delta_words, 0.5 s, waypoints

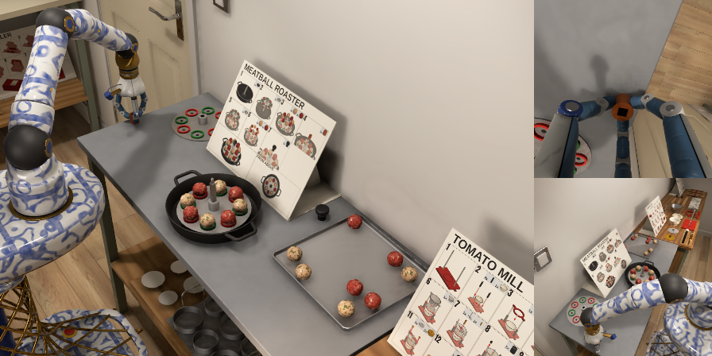R -430 1207 1902, -2 100 0, -36 0 93, 23, tips 0 -20 144, 16 10 144, -16 9 144. Base. Camera 1235, 0 61 79, 100 0 0

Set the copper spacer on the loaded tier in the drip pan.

R right 49 up 49 near 74 close 15t500523487i471483478m528484479
